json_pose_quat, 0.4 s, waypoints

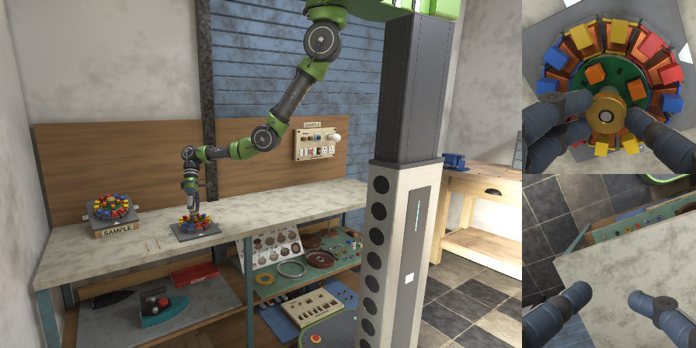R 268 -477 319, 0 0 -100, 24 97 0, 66, tips 0 -21 146, 12 104 128, -12 21 147. L 428 606 89, 5 -3 -100, -88 48 -6, 21, tips 0 19 145, 12 -20 146, -12 -19 146. Base. Camera -700 905 519, 85 -48 -23, -49 -87 -1
{"right": {"position": [0.268, -0.477, 0.319], "rotation": [0.001, 0.123, 0.992, 0.002], "gripper": 0.066, "thumb": [0.000, -0.021, 0.146], "index": [0.012, 0.104, 0.128], "middle": [-0.012, 0.021, 0.147]}, "left": {"position": [0.428, 0.606, 0.089], "rotation": [0.014, -0.511, 0.859, -0.026], "gripper": 0.021, "thumb": [0.000, 0.019, 0.145], "index": [0.012, -0.020, 0.146], "middle": [-0.012, -0.019, 0.146]}, "base": [0.000, 0.000, 0.000]}

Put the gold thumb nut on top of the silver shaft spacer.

{"left": {"position": [0.430, 0.610, 0.089], "rotation": [0.000, 0.013, 1.000, -0.022], "gripper": 0.007, "thumb": [0.000, 0.014, 0.143], "index": [0.012, -0.014, 0.144], "middle": [-0.012, -0.014, 0.144]}}
